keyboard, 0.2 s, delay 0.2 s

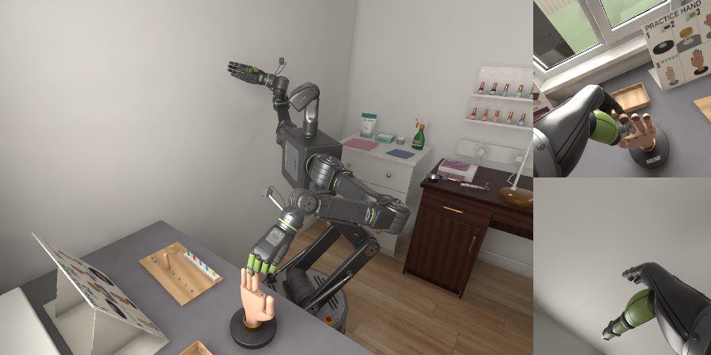R -131 116 1459, -74 -27 -61, -60 -13 79, 96, tips 15 -12 123, 21 106 124, 4 106 125, -13 107 122, -28 104 102. L -24 557 623, -26 96 9, 57 8 82, 5, tips 16 -33 124, 16 -61 124, 7 -45 63, -10 -43 56, -22 -42 51. Base. Camera 789, 0 42 91, 100 -1 0

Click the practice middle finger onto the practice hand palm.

R> d1 w1 L> x5
